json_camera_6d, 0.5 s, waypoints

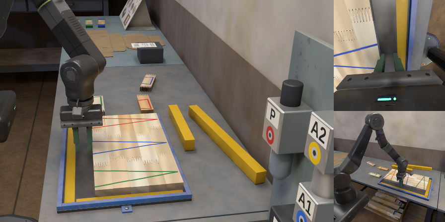R -235 101 1202, -2 91 41, -98 5 -18, 22. Base. Camera 619, 2 -91 -41
{"arm": {"position": [-0.235, 0.101, 1.202], "rotation": [0.184, 0.405, -0.895, -0.983, 0.054, -0.178], "gripper": 0.022}, "base": [0.000, 0.000, 0.000]}

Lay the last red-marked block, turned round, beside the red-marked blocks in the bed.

{"arm": {"position": [-0.218, 0.028, 1.215], "rotation": [0.184, 0.406, -0.895, -0.983, 0.053, -0.178], "gripper": 0.057}, "base": [0.000, 0.000, 0.000]}
